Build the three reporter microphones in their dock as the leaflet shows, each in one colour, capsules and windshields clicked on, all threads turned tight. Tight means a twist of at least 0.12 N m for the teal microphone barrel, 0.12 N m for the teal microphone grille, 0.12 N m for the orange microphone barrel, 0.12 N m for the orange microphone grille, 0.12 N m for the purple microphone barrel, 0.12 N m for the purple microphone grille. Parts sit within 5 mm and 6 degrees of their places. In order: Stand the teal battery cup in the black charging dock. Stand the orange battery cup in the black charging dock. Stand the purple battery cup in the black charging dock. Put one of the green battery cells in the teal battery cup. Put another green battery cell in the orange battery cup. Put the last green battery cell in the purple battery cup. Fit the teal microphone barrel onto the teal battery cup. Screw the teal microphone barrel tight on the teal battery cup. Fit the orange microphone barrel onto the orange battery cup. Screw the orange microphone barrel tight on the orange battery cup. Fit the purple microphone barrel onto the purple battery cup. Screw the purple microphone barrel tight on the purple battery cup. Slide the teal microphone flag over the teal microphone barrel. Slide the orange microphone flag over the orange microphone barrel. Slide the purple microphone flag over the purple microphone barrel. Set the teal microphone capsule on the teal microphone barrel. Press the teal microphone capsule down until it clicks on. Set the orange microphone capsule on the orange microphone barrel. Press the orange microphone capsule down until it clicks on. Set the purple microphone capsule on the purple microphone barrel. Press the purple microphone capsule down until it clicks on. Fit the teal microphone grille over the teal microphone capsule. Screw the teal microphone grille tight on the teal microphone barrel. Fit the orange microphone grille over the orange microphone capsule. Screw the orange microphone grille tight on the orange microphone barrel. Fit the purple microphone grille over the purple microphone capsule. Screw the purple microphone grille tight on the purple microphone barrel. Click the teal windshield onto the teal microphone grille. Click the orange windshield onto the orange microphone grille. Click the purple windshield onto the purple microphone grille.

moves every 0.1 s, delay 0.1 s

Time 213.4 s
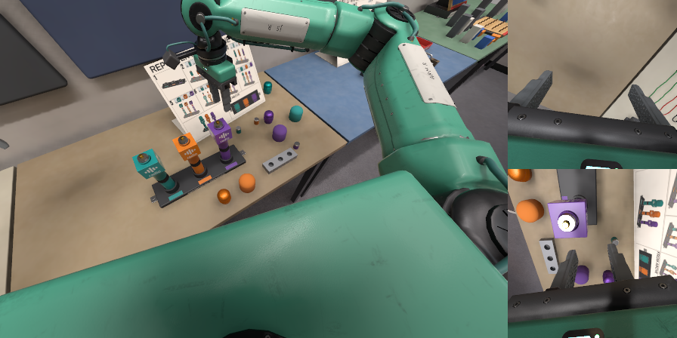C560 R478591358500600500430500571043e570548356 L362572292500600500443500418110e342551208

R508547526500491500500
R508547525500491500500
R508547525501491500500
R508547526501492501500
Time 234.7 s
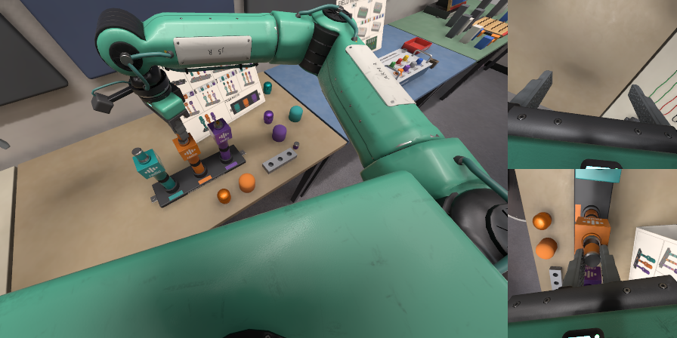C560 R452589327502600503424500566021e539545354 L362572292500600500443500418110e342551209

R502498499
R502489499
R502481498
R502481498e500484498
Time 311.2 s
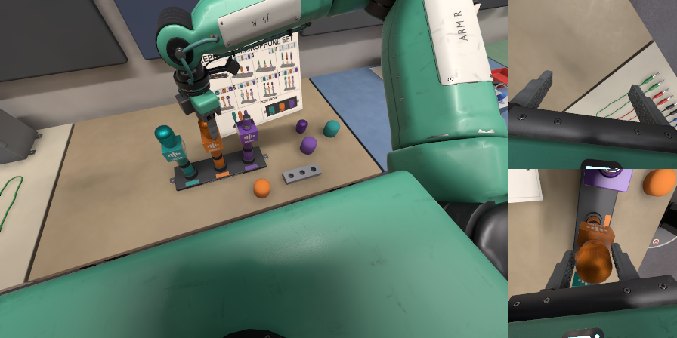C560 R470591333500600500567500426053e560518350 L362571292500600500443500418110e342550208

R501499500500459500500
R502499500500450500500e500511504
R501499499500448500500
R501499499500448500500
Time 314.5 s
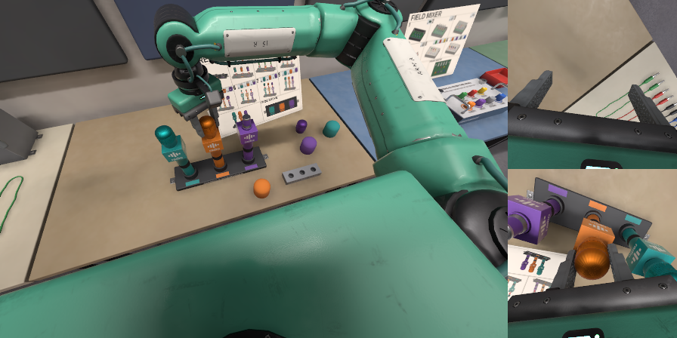C560 R470590333500600500433500426043e560543356 L362571292500600500443500418110e342550208

R501500500500502500500
R501502500500508500500
R501505499500517500500
R502506499501533500500
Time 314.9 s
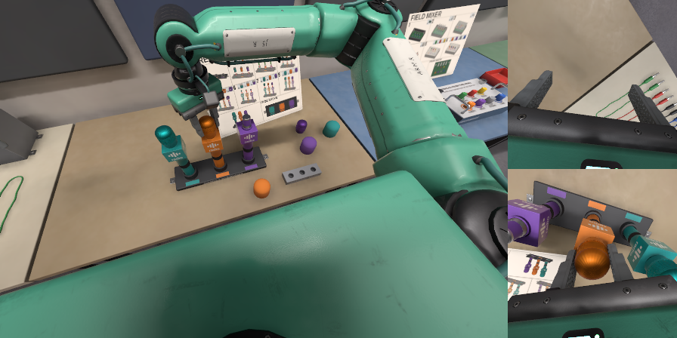C560 R470590333500600500424500435043e559542356 L362571292500600500443500418110e342550208

R502506500501548500500
R502506500500554500500
R502506500501555500500
R502505500501556500500
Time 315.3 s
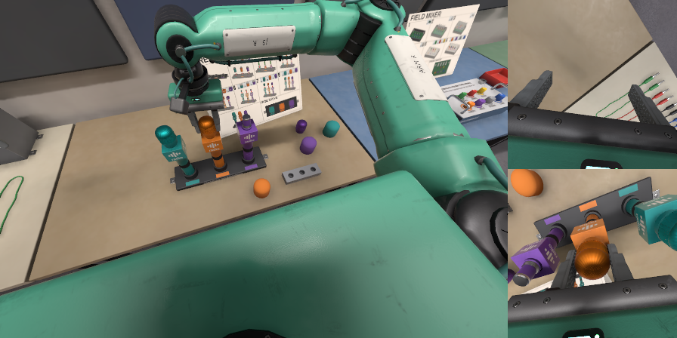C560 R470590333500600500401500516043e560541356 L362571292500600500443500418110e342550208

R502505500501556500500e500493499
R502505500501556500500e501493499
R502505500501556500500e500494499
R502505500501556500500e500494499
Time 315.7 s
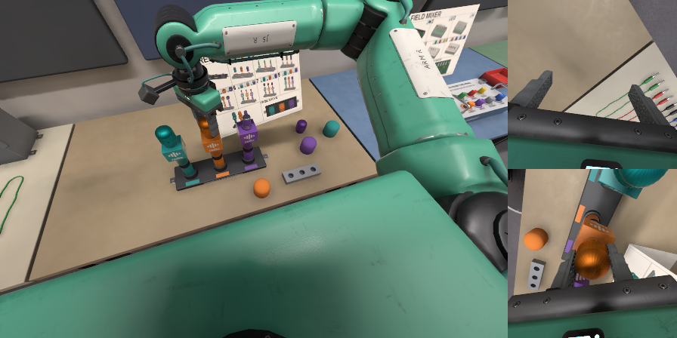C560 R470590333500600500446500584043e560537355 L362571292500600500443500418110e342550208

R502505501501556500500e500494499
R502505501501555500500e500494499
R502505500501555500500e499492498
R502505500501556500500
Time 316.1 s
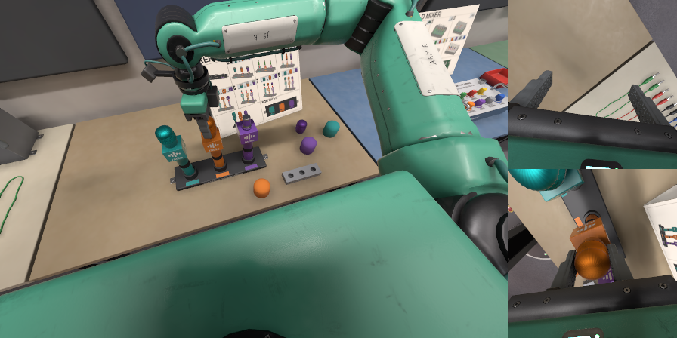C560 R469590333499600500526501596043e560533355 L362571292500600500443500418110e342550209

R502505501501556500500
R502505501501556500500
R502505501501556500500
R502505500501556500500
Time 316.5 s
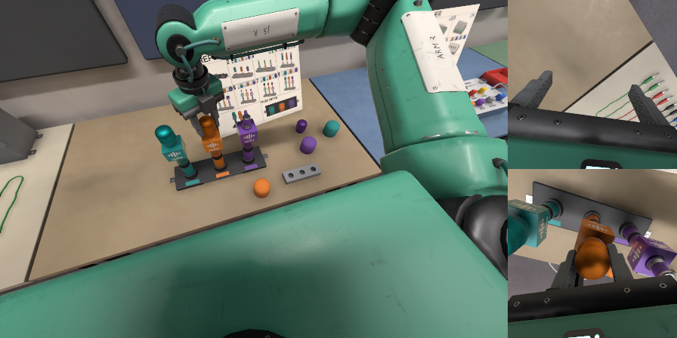C560 R470590333499600500589501545043e561529354 L362571292500600500443500418110e342550209

R502505500501556500500e497489497
R502505501501555500500e497487496
R502505501501555500500
R502504501501556500500
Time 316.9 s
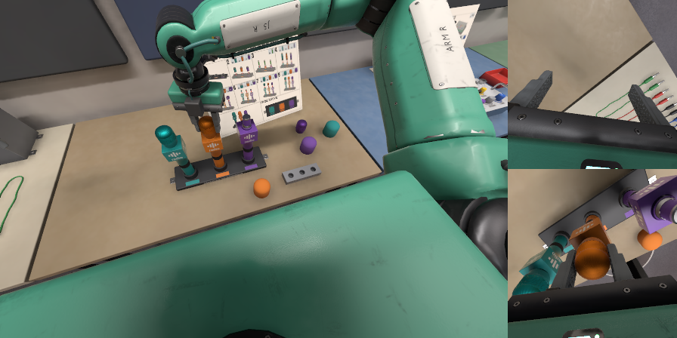C560 R470591333499600500597501474043e560524352 L362571292500600500443500418110e342550209

R502504501501554500500
R502504501501540500500
R502504500501525500510
R502504500501513500500
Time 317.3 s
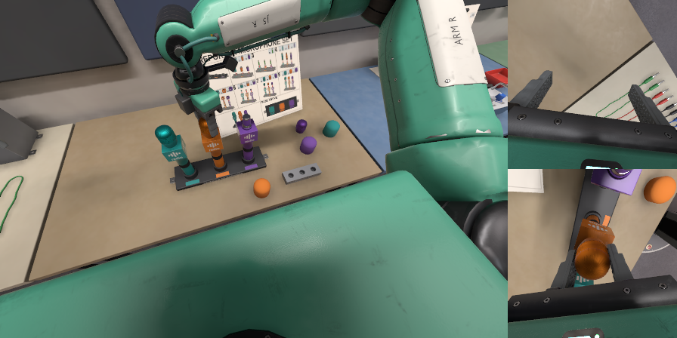C560 R470591333500600500565500424043e560520351 L362571292500600500443500418110e342550209

hold
R501500500
R501499499501496500500
R501499499500478500500
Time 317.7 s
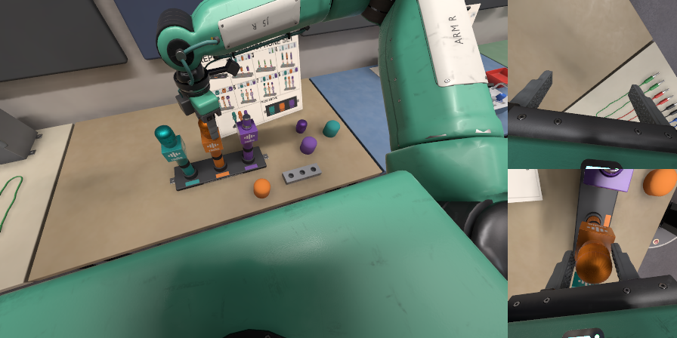C560 R470592333500600501567500426053e560520350 L362571292500600500443500418110e342550208

R502499499500459500500
R502499500500450500500e501511504
R501499499500448500500
R501499498500448500500
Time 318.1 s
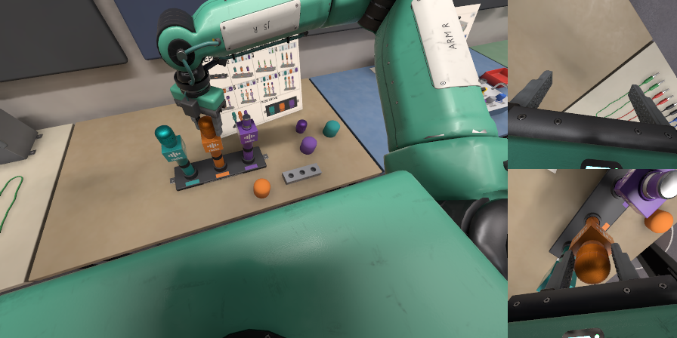C560 R470592333499600500600501491053e560525352 L362571292500600500443500418110e342550208

R501499499500448499500
R501499499500448499500
R501499499500448500500e498508502
R501499499500448500500
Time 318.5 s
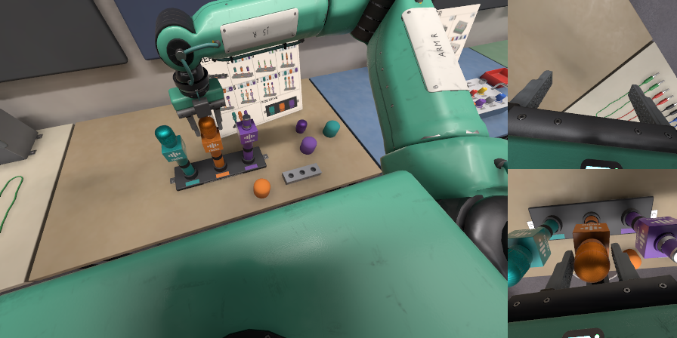C560 R470592333500600500582500557053e560529353 L362571292500600500443500418110e342550208

R501499499500448500500
R502499499499449500500
R502499499499449500500
R501499500500448500500
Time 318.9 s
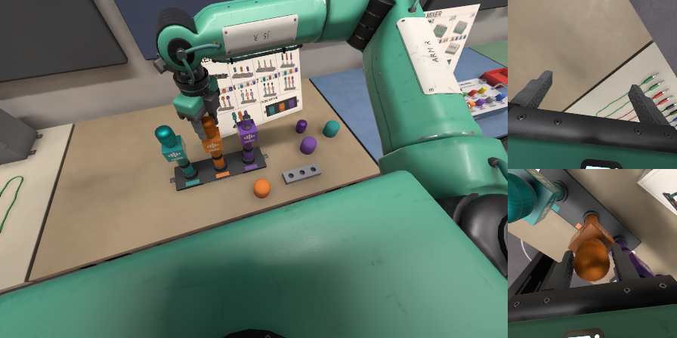C560 R470591333500600500518500598053e561534354 L362571292500600500443500418110e342550208

R501499500500448500500e498506501
R501499499500448500500
R501498499500448500500
R502499499500448499500
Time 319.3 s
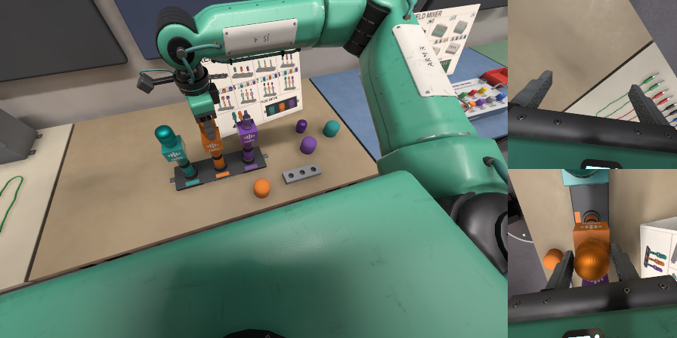C560 R470591333500600500443499582053e560537355 L362571292500600500443500418110e342550208

R501499499500448499500
R501499499500448500500
R501499499499448500500e499505501
R502499499499448500500
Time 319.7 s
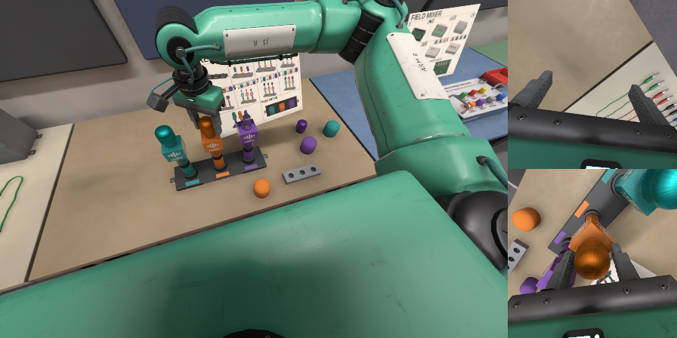C560 R470591333500600500401500517053e560540356 L362571292500600500443500418110e342550208

R501498499500449500500
R501499499500449500500
R501499499500450499500
R501499499500462500500
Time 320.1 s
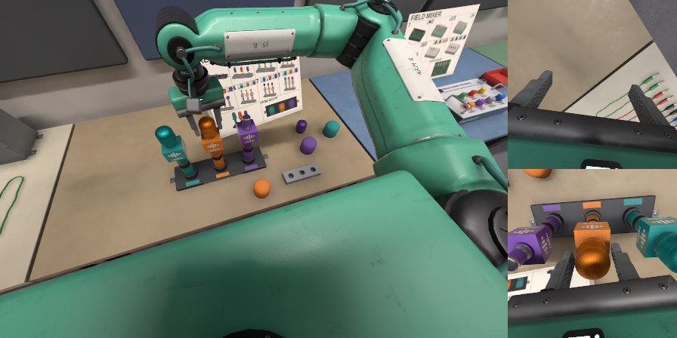C560 R470591333500600500418500443053e559544356 L362571292500600500443500418110e342550208

R501499500500476500500
R502499500500489500500
R502499499500497500500
hold
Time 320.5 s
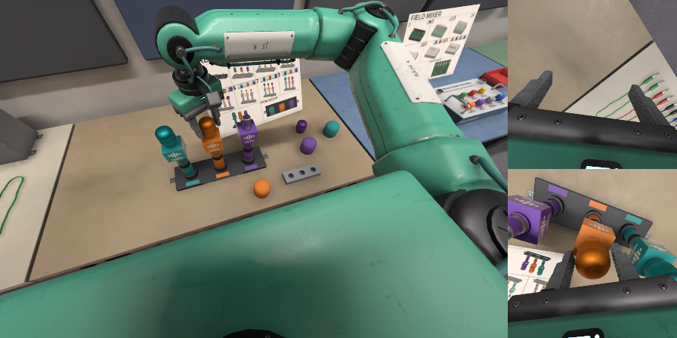C560 R470591333500600500433500426053e559545356 L362571292500600500443500418110e342550208

R501500499
hold
hold
R501499499500500500480
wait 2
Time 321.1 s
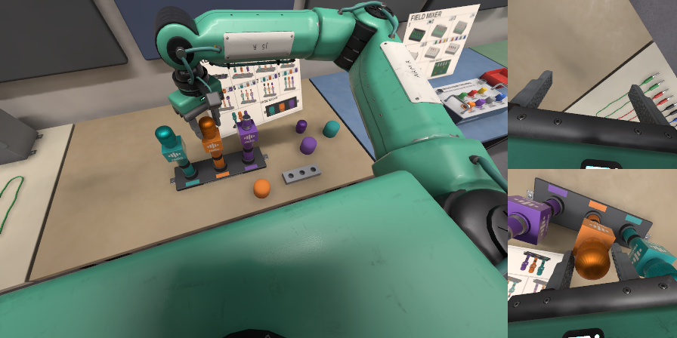C560 R470591333500600500432500426042e559545356 L362571292500600500443500418110e342550208

hold
R502501500500504500500
R502504500500512500500
R501506500501524500500e501498500
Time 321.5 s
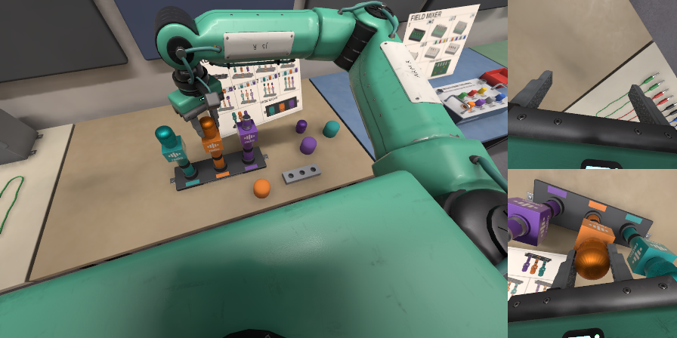C560 R470591333500600500427500432042e559545356 L362571292500600500443500418110e342550208

R501506500501537500500e501496500
R502507500501546500500e501499500
R502507500501549501500e502499500
R502507500501550500500e502498500
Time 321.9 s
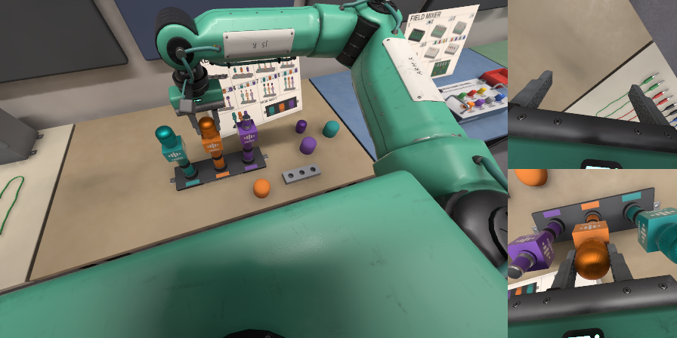C560 R470591333500600500400500498042e560542356 L362572292500600500443500418110e342550208

R502508500501550500500e499496499
R502508500501549500500
R502508500501549500500
R502509500501550500500
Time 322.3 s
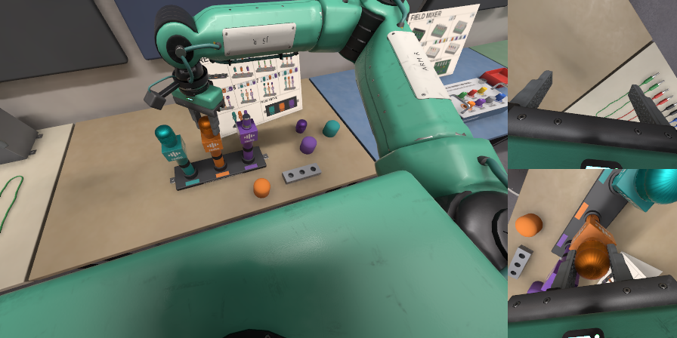C560 R469591333500600500419500559042e560539356 L362571292500600500443500418110e342550209

R502509500501550500500
R502509501501549500500
R502510501501549500500
R502510500501550500500
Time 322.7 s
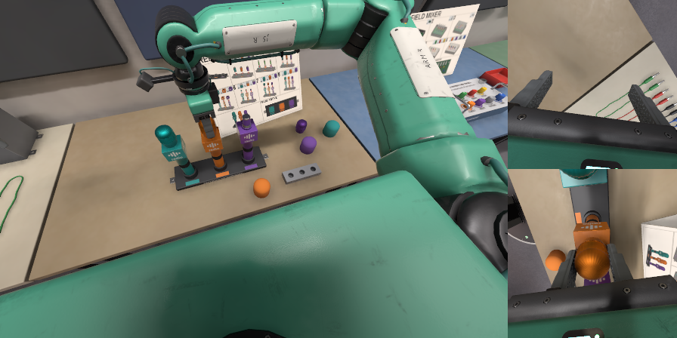C560 R469591333499600500480500598042e560537356 L362571292500600500443500418110e342550209

R502510500501550500500e499494499
R502511501501549500500
R502511501501549500500
R502512500501543499500
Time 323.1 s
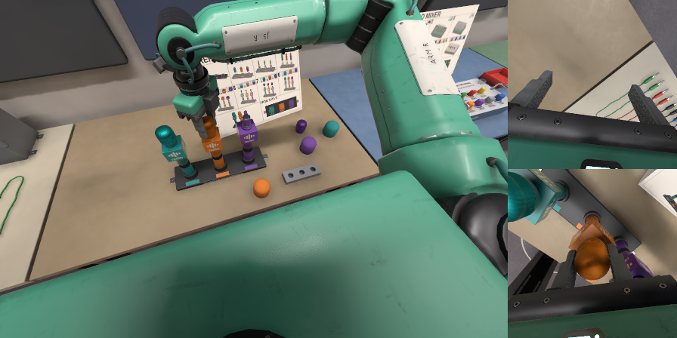C560 R469591333499600500552501586042e560533355 L362571292500600500443500418110e342550209

R502512501501531499500
R502513501500523500500
R502514500500520500500
R502514500501521499500
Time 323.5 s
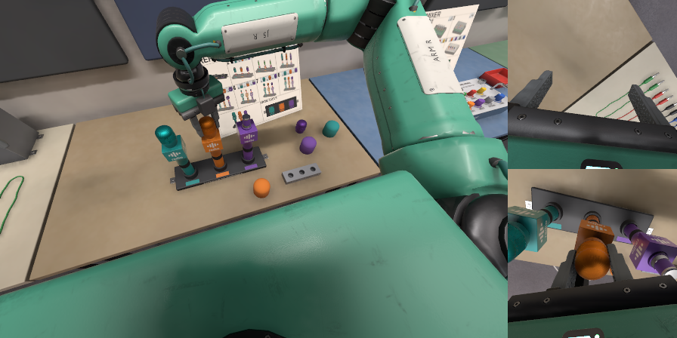C560 R469591333499600500583501556042e560532355 L362571292500600500443500418110e342550209

R502515501500525499500
R502515501500527500500
R503515500500528500500
R502516500500528500500e499500500
